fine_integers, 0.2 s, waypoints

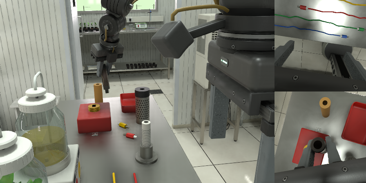R 631 -306 1072, 23 -36 -90, -85 -53 0, 25. L 435 415 1159, 0 0 -100, 0 -100 0, 110. Base. Camera 559 657 1323, -6 -94 -33, -100 7 -2
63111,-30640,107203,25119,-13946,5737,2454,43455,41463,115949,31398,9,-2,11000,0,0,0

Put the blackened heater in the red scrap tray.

59264,-35003,105829,25432,-17075,1846,1963,43468,41368,115998,31416,5,6,11000,6,0,0
